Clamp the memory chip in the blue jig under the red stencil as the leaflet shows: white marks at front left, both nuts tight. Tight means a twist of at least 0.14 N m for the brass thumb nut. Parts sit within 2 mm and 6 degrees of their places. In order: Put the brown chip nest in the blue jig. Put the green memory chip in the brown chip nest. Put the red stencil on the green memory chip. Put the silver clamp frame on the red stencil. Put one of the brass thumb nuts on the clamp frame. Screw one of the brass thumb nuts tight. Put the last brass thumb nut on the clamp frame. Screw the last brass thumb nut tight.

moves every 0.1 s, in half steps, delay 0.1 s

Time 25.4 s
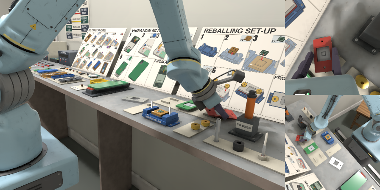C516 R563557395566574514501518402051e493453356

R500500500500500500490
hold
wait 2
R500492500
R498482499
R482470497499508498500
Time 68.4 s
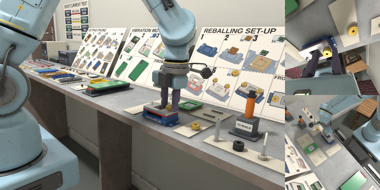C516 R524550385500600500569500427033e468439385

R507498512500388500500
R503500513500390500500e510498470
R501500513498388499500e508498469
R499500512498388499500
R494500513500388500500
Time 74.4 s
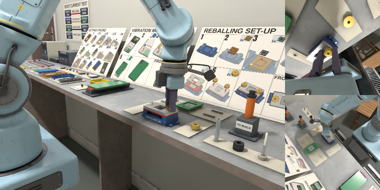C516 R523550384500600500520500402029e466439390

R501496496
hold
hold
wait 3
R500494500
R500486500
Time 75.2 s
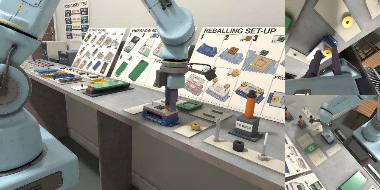C516 R523549384500600500520500402029e466439390

R500478500
R502474499500498500500
R512482493500482500500
R524494486500460500500
R541500478500432500500
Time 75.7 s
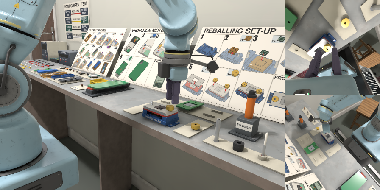C516 R525544383500600500534500406029e465438387

R553504473500408500500
R558520470501402498500
R557536472499402498500
R543534480498426499500
R523522490500456500500
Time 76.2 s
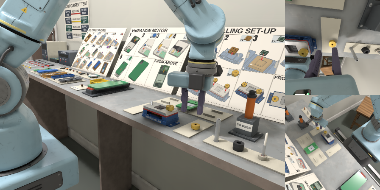C516 R539550376500600500592500462029e479443380

R512514495500478500500
R505508497500492500500
R499504502
hold
R500500500
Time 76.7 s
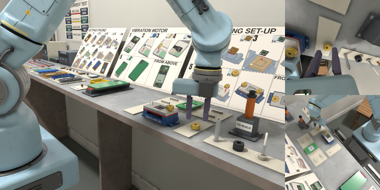C516 R541552375500600500596500472029e481445379

hold
R500502500
R498510499
R498518501
R498520501499500502500
R498518499e511508497
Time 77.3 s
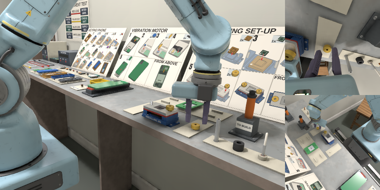C516 R540556375499600500596501471029e483446379

R500516500e509506496
R500512500500500500496e506504500
R498508501e502502501
R496504501
hold
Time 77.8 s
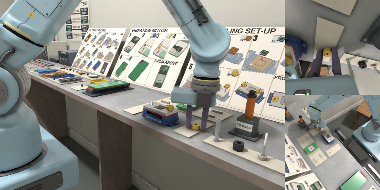C516 R540558375499600500596501472025e484447379

R498498501
R498498499500500500475
R500500500
hold
hold
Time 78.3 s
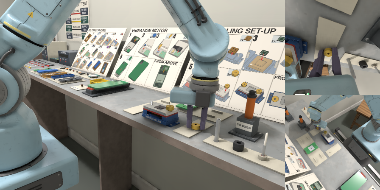C516 R540558375499600500596501472021e484447379

hold
hold
R500492500
R500482500
R500468500
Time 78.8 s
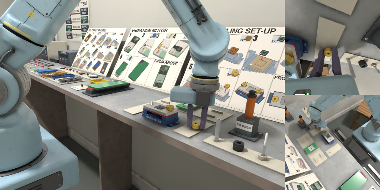C516 R540556375499600500596501472020e483446379

R498456501500498500500
R487448511500482500500
R474450526500464500500
R457468544498440499500
R441490559498420499500
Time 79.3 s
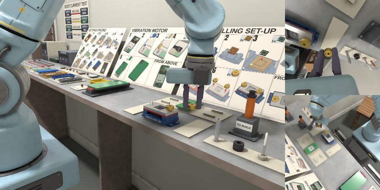C516 R534545381499600500600501499020e472439378

R435500564500414500500
R434500563500412500500
R434500563500412500500
R434502561500414500500
R449504544499436502500
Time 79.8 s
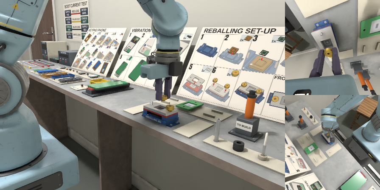C516 R516545398500600500567500574020e462435378

R468506527501462502500
R486506513502482501500
R497504505500494500500
R500502500
hold
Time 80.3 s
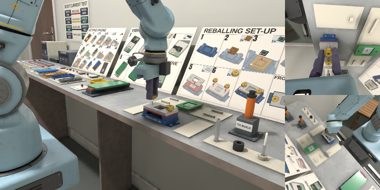C516 R511546402499600500552501585020e461434379

hold
hold
R500502500
hold
R498504499
R498506499
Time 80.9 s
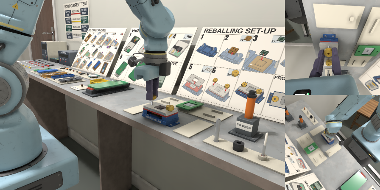C516 R511546402499600500552501585020e461434379

R500506500
R500508500e509502496
R500508500
R500508500
R500506500
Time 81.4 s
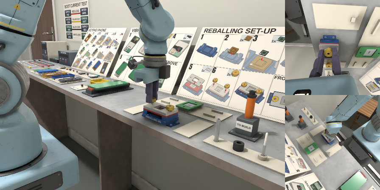C516 R511549402499600500553500585020e463435379

R500506500
R500506500
hold
R500500500
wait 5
R503502497500544500500
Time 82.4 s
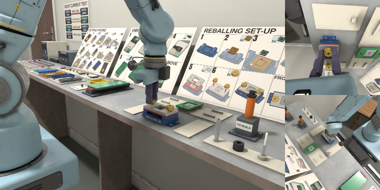C516 R511549402499600500552501585020e463435379

R507502496501590498500
R506502493501606498500
R505502491502608501500
R503502490502608501500
R501502490502610501500
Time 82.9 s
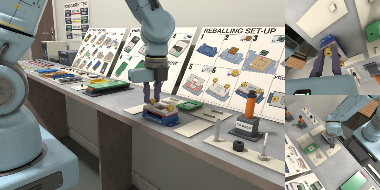C516 R512549400500600500598500518020e461435384

R496502491502606501500
R494502490500608500500
R492502492500608500500
R491502494502600501500
R493502496502562501500
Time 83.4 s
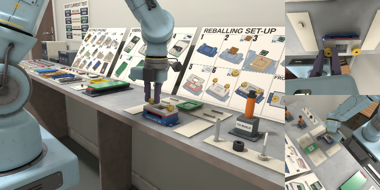C516 R512549398500600500568500427020e458436390

R496502499500522500500
hold
hold
R499502498499500502515
R501502496499492502509
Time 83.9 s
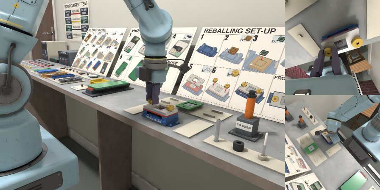C516 R512549397501600500553500415020e458436391

R504502499500454500500
R509500505501412498500e515498475
R508498508500394500500e515498473
R507498512498390499500e514500477
R504500516499388498500
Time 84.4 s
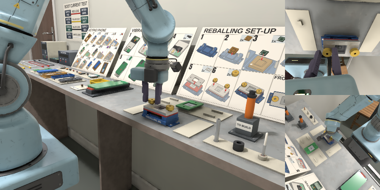C516 R513549398500600500594500465029e461436385

R501500513500390500500
R497500512498392499500
R494500513498392499500
R491500512500390500500
R490500508500392500500
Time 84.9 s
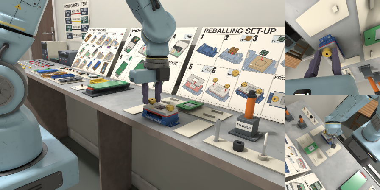C516 R513549402500600500576500565029e463435380

R488500505498392499500
R488500505498392499500
R487502501498390499500
R486502498500392500500e505498472
R486500496500390500500e506498470
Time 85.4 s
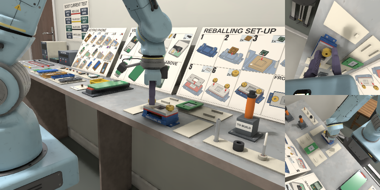C516 R509549403500600500482500598029e464435375

R489500493498390499500e503498472
R490500491498392499500
R490502489500390500500
R495500486500392500500
R497500487498392499500
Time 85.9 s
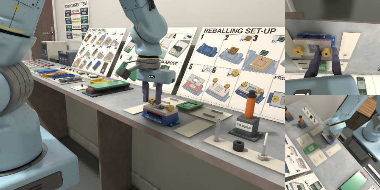C516 R506549401500600500406500534029e465435367

R500500485498388499500
R504500486500390500500
R506500487499392502500
R507502489498390501500e521510460
R510502492500390500500
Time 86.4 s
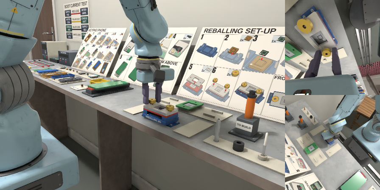C516 R507549397500600500423500436029e469437359

R512500493500390500500
R514500495500392500500
R513500497499390502500
R513502499498392501500
R511502505498396499496
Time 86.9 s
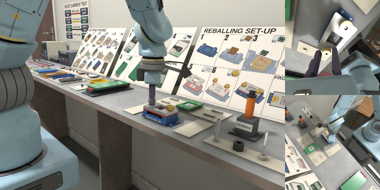C516 R510549396500600500518500402029e476441349

R506500508500438500500
R500500506500482500474
R497500503500498500500
hold
hold
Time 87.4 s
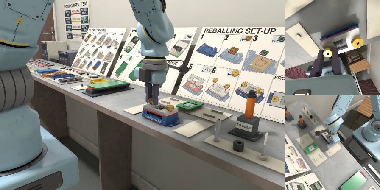C516 R511549397500600500554500416021e478443347

R498500499500508500500
R496500499500546500500
R492500498502588501500
R490500499502606501500
R490500499502608501500
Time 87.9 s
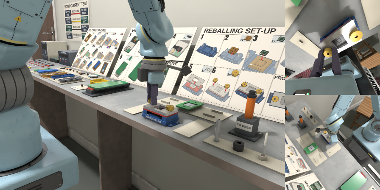C516 R510549397500600500512500401020e474440352

R489500501501612498500
R491500504501610498500
R492500506502610501500
R494498507502608501500
R494498509501608498500
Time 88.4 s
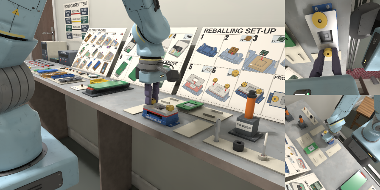C516 R508550398500600500419500441020e469436362

R495498509501608498500
R497498510502610501500
R499498510502610501500e492496521
R502498509500610500500
R504498509500610500500
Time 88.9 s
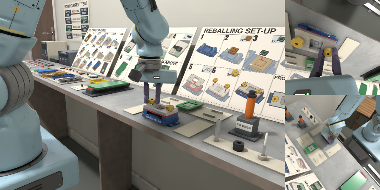C516 R508550401500600500408500539020e466435369

R504498507502612501500
R507498506502610501500
R507498504500608500500
R508498502500610500500
R508496500502610501500
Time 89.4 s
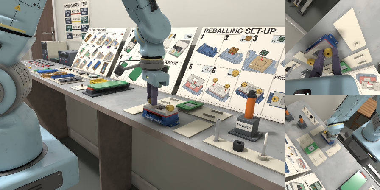C516 R510550402500600500489500599020e464435376

R506496500502610501500
R507496498502610501500
R505496495502608501500
R503496495502608501500
R503496495502610501500
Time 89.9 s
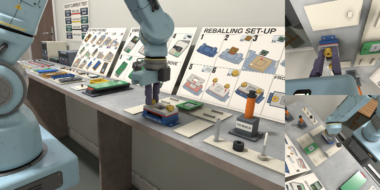C516 R512550401500600499580500560020e462435382

R502496494502610501500e493500511
R500496494504608501500
R498498493504612499500
R496498493502610501500
R495498495502610501500
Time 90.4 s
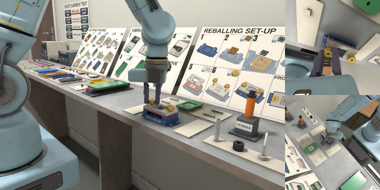C516 R512550398500600500592500460020e460436387

R493498496502602501500
R496498499502562501500
hold
hold
hold
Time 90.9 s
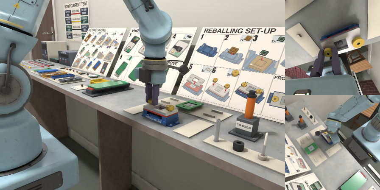C516 R511550397500600500553500415020e458436390

R502496501502498501514
R504494499502492501509
R506494502502454501500
R509498506500412500500
R508500508500394500500
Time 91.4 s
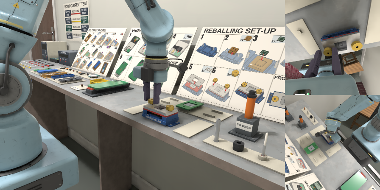C516 R513549398500600501579500438029e459436388

R505500512500392500500
R503500513499394498500
R501500513499392498500
R497500512500394500500e511500476
R495500511500394500500e511500476
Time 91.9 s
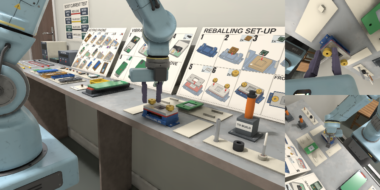C516 R513549401500600501593500536029e462436382

R493500511499392498500e508498479
R491500510498394499500
R488500507498392499500
R488502505500394500500
R487500501500394500500
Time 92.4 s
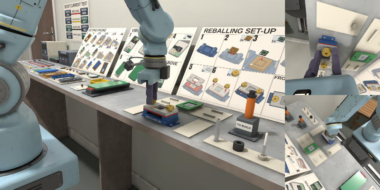C516 R510549403499600501507499600029e464435377

R488500499500394500500
R486500496501392498500
R487502494499394498500
R490500491498392499500
R492500490500392500500
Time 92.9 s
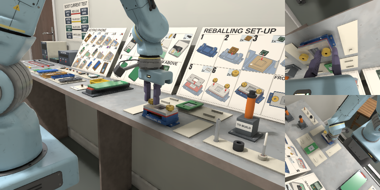C516 R507549402500600500425500566029e465435371

R495500488500392500500e507502467
R495500486500394500500e509502465
R500500485500392500500e511504468
R502502486501392498500e510504470
R503502488501394498500e513506468
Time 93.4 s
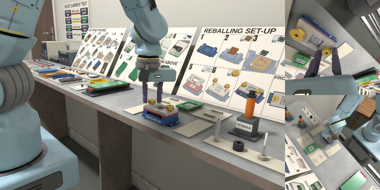C516 R507549399500600501405500469029e467435363

R507500489498394499500e515508467
R509500490498392499500
R510500492500394500500
R512500495500392500500
R513502497500400500496
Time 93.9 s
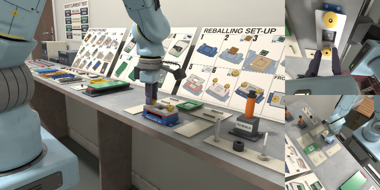C516 R509549397500600500477500403029e472438353

R508500502500438500500
R503500505500480500471
hold
R499500502
hold
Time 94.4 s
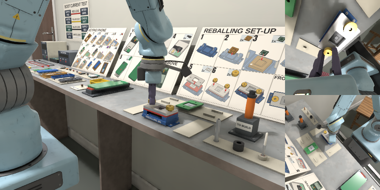C516 R510549397500600501505501400021e474440351

R499500502500508500500
R496500501499546502500
R493500502500586500500
R491500504500604500500
R492500506502606501500
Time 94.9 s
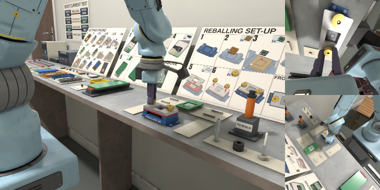C516 R509549398500600500452500412020e471438357

R492500508502608501500
R494500509500608500500
R495500509500606500500
R497500510500610500500
R499500510502608501500
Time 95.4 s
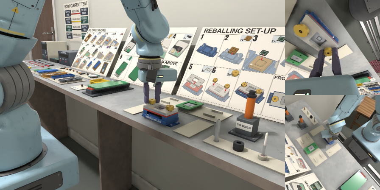C516 R507549400500600500400500506020e467435366

R501498511502608501500
R501498511500608500500
R504498509500608500500
R504498507502606501500
R506498508502608501500e498500516
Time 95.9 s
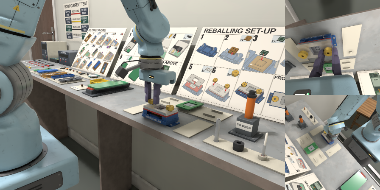C516 R509549402500600500444500583020e464435373

R507498506501610502500
R507498504501606502500
R508498502501606502500
R506498502501608502500
R506498500502610501500
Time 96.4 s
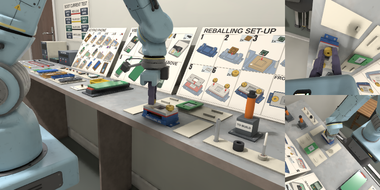C516 R511549402500600500542500591020e463435379

R505498497504610501500
R503498497504606501500
R503498497502606501500
R501498496501608502500
R499498496503610503500
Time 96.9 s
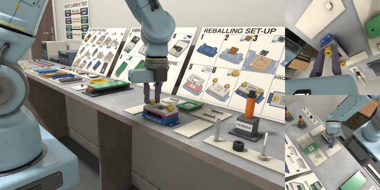C516 R513549400500600500600500509020e461436384

R497498495502606501500
R497498497502606501500
R495498497502606501500
R494498498501602502500e490500514
R496498501502564501500
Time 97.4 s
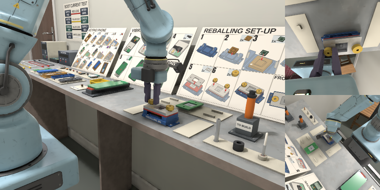C516 R511549397500600500557500418020e458436390

R499498504502522501500
hold
hold
R502498501502500501515
R504498499502492501509
R506498502502452501500
